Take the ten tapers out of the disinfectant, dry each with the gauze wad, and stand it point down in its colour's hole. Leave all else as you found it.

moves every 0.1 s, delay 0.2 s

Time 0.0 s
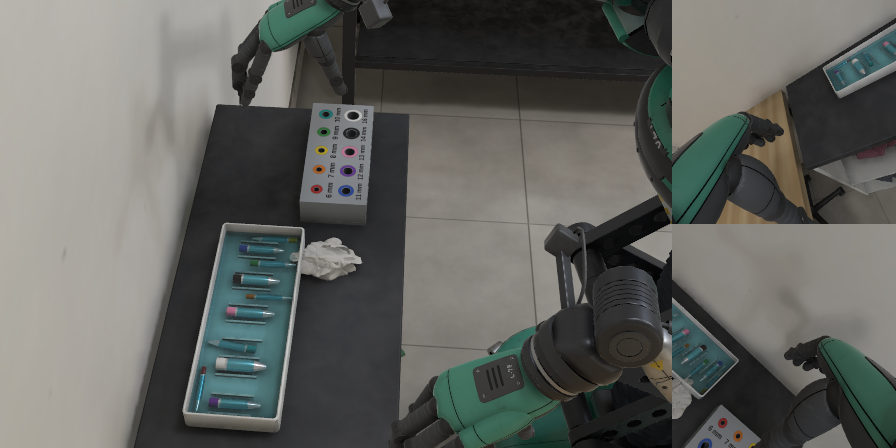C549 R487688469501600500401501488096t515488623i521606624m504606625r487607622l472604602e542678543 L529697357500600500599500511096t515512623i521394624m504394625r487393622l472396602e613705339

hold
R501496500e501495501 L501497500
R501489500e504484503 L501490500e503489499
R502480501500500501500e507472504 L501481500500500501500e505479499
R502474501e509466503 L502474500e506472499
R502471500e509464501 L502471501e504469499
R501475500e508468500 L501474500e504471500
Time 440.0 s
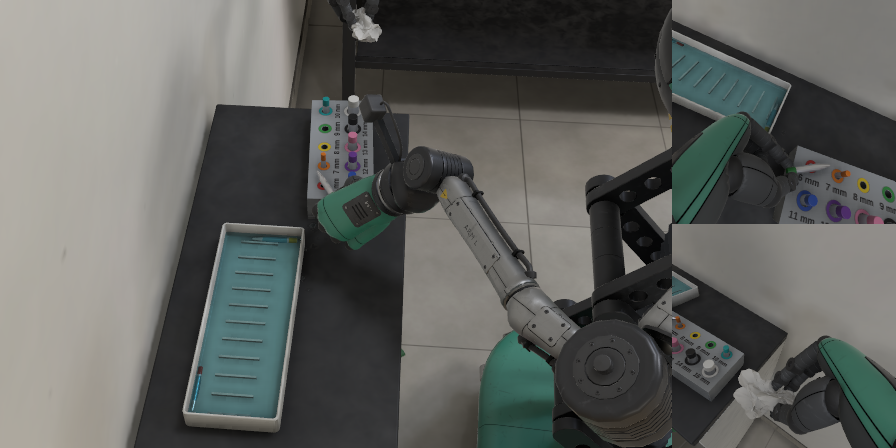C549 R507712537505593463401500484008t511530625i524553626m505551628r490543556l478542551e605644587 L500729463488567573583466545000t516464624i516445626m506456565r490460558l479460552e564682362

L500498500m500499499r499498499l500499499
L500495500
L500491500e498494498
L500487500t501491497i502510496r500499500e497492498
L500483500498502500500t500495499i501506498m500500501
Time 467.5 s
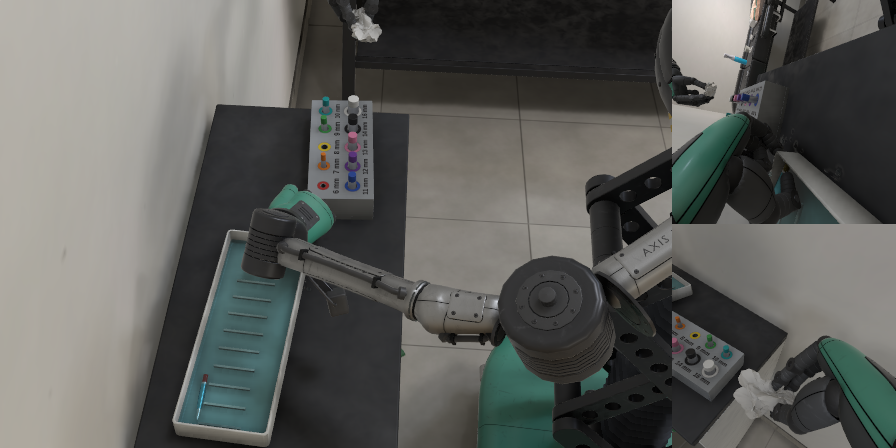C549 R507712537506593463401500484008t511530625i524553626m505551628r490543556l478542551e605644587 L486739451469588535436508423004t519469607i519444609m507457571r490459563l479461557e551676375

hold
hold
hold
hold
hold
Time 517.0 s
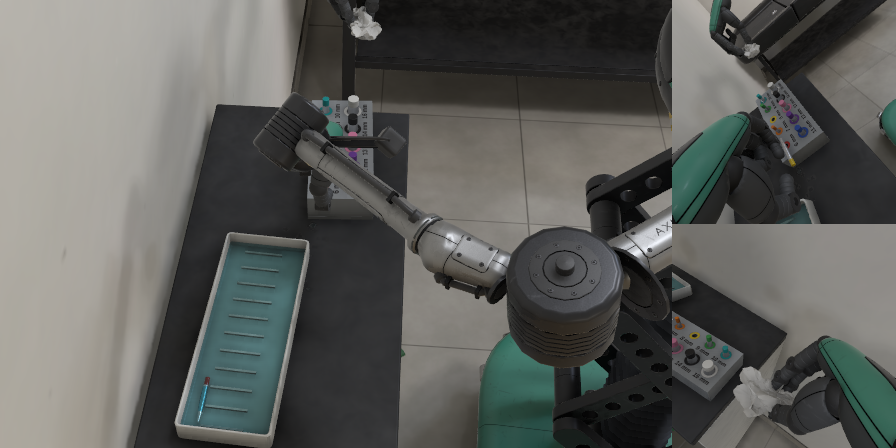C549 R507711538506593463401500484009t513528626i525554626m507551627r490543557l478542551e605644587 L498714451505600499495499400010t517471606i518435608m506456574r490460566l478461560e548660370

L500503489505463486500e516496479
L500505489507463486500e516495480
L500506489509464486500
L501506489510464487500
L503507488512464489500
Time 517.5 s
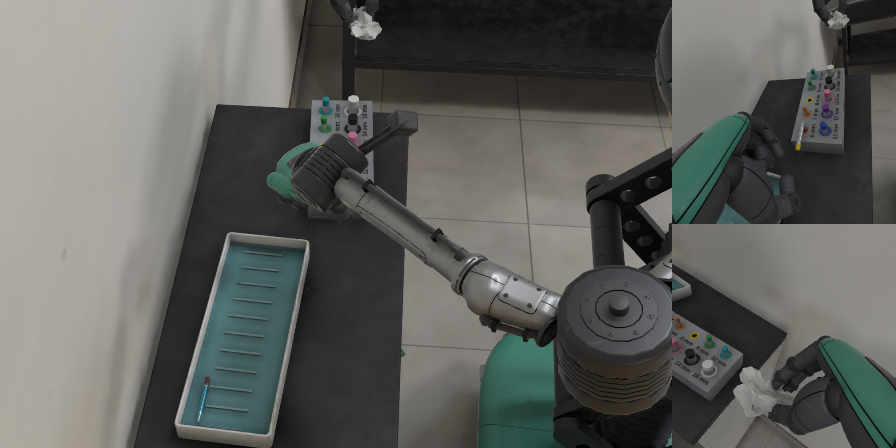C549 R507711538506593463401500484009t513528626i525554626m507551627r490543557l478542551e605644587 L498714446523596517558501418010t517471606i518435608m506456574r490460566l478461560e557659358

L503506488513464491500
L503507488514465493500
L504507489514466494500
L505507491514467496500e525512487
L505506492514469497500e526521490
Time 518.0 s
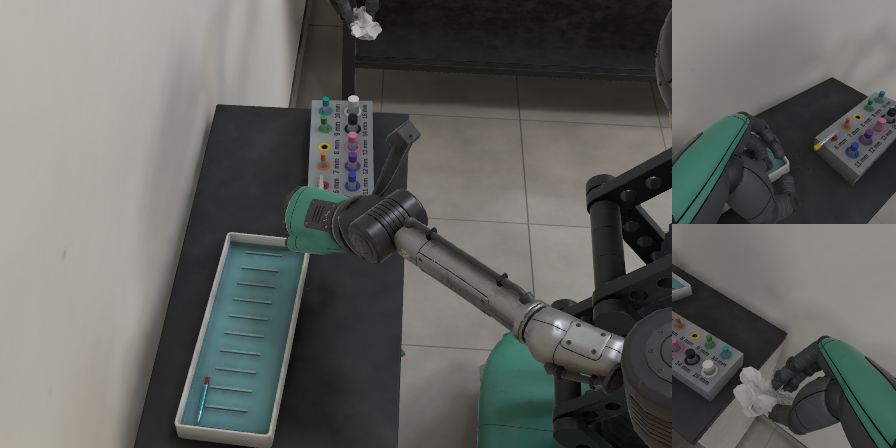C549 R507711538506593463401500484009t513528626i525554626m507551627r490543557l478542551e605644587 L499718442516584552595501468010t517471606i518435608m506456574r490460566l478461560e569658347

L504505492512473499500e523521493
L502504493509479501500
L501502497505488501500
hold
hold
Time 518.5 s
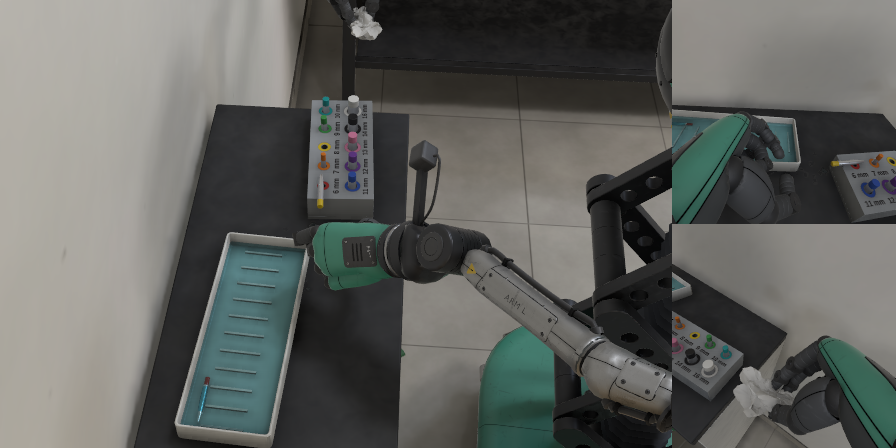C549 R507711538506593463401500484009t513528626i525554626m507551627r490543557l478542551e605644587 L501720439490571570599500514010t517471606i518435608m506456574r490460566l478461560e580666343

L499500500
Lt500500501
Lt501503506i499495507
Lt501515515i497482516
Lt500528517i497468516
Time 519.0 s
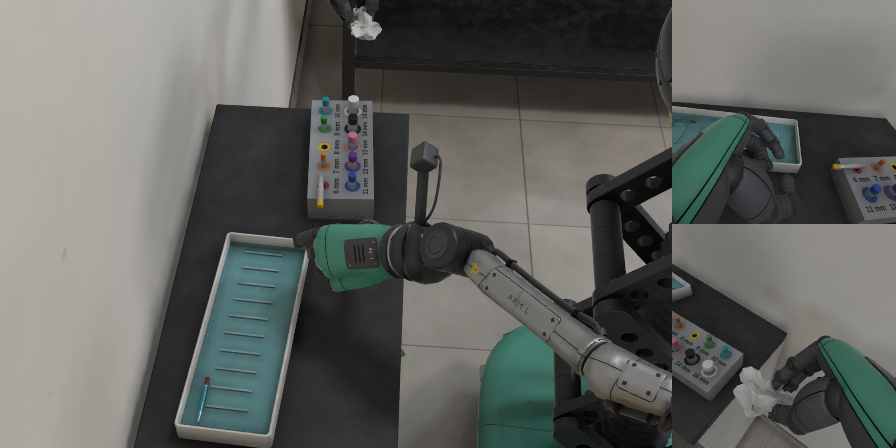C549 R507711538506593463401500484009t513528626i525554626m507551627r490543557l478542551e605644587 L500719439489571570599500516010t517471607i518435608m506456574r490460566l478461560e580667343

Lt499532511i499470508
Lt499525502
Lt498513499i501491498
Lt498507498
hold
